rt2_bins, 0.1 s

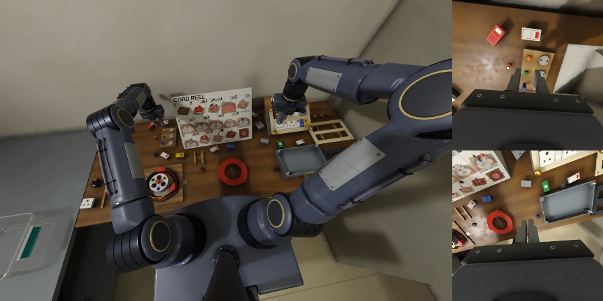R 426 -307 1096, 0 1 -100, -21 -98 -1, 3. L 668 280 904, 0 0 -100, 0 -100 0, 28. Base. Camera 40 -11 1587, 49 -8 -87, -16 -99 0

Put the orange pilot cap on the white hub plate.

0 131 113 133 128 126 130 239 129 127 120 128 128 128 190 128 128 128
